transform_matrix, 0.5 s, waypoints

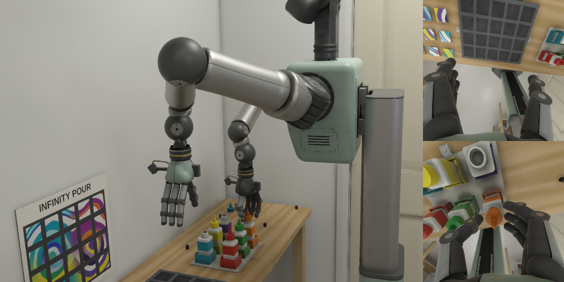R 363 -193 946, -1 0 -100, -23 -97 0, 39, tips 0 -29 145, 23 27 147, 0 28 147, -23 27 146. L 392 274 1125, 0 0 -100, 0 -100 0, 126, tips 0 76 145, 23 -74 147, 0 -74 147, -23 -74 147. Base. Camera -159 1394 1575, 37 -91 -20, -93 -37 -4
right matrix: 0.973 -0.231 -0.010 0.363 -0.231 -0.973 0.002 -0.193 -0.010 0.000 -1.000 0.946; gripper: 0.039; thumb: 0.000 -0.029 0.145; index: 0.023 0.027 0.147; middle: 0.000 0.028 0.147; ring: -0.023 0.027 0.146
left matrix: 1.000 0.001 -0.002 0.392 0.001 -1.000 0.001 0.274 -0.002 -0.001 -1.000 1.125; gripper: 0.126; thumb: 0.000 0.076 0.145; index: 0.023 -0.074 0.147; middle: 0.000 -0.074 0.147; ring: -0.023 -0.074 0.147
base: 0.000 0.000 0.000

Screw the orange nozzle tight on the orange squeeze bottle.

right matrix: 0.631 0.776 -0.008 0.361 0.776 -0.631 0.002 -0.193 -0.004 -0.007 -1.000 0.946; gripper: 0.040; middle: 0.000 0.028 0.146
left matrix: 1.000 0.001 -0.001 0.392 0.001 -1.000 0.001 0.274 -0.001 -0.001 -1.000 1.125
base: 0.000 0.000 -0.001
